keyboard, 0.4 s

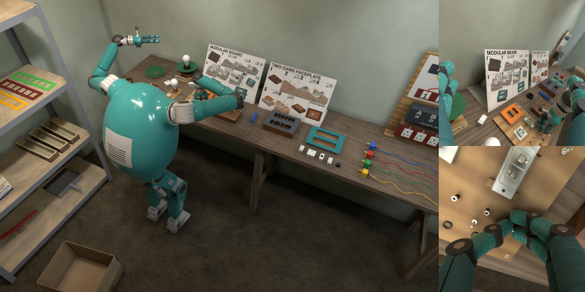R -110 1322 1562, 8 100 0, 99 -8 6, 0, tips 0 -8 145, 12 6 146, -12 7 147. L -395 978 1821, 98 7 16, 18 -35 -92, 126, tips 0 75 145, 12 -74 147, -12 -74 147. Base. Camera 2171, 0 73 68, 100 0 0

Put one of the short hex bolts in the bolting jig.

R> r2 s1 thumb 0 1 -1 index 0 -1 0 middle 0 -1 0
